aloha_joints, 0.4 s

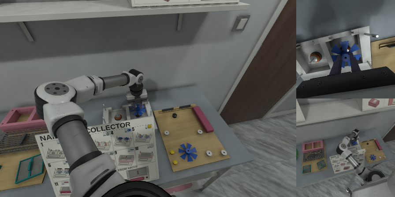R joints -34 101 111 90 78 70 129, 792 -70 74, 0 0 -100, 0 -100 0, 24. Torso joints 677. Base. Camera 250 -17 673, 70 -15 -70, -21 -98 0
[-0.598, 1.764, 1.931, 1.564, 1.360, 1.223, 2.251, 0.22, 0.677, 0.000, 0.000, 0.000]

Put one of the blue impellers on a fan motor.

[-0.592, 1.744, 1.947, 1.556, 1.376, 1.208, 2.249, 0.13, 0.677, 0.000, 0.000, 0.000]
